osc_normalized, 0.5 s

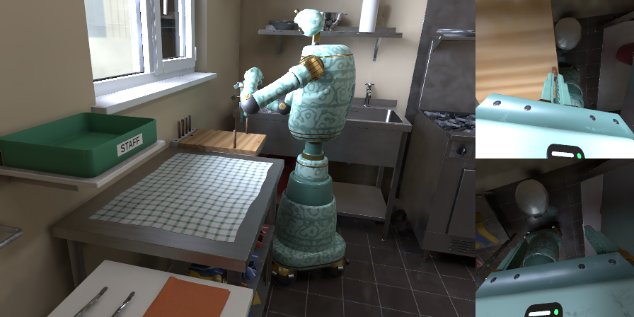R 466 -242 900, 0 0 -100, 0 -100 0, 110. L 378 74 1008, 15 -5 -99, -34 -94 0, 6. Base. Camera -38 1885 1413, 23 -91 -34, -97 -26 3

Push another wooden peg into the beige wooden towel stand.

[0.000, 0.000, 0.000, 0.000, 0.000, 0.000, -1.00, -0.016, 0.003, -0.002, 0.065, 0.153, 0.000, 1.00, 0.000, 0.000, 0.000]
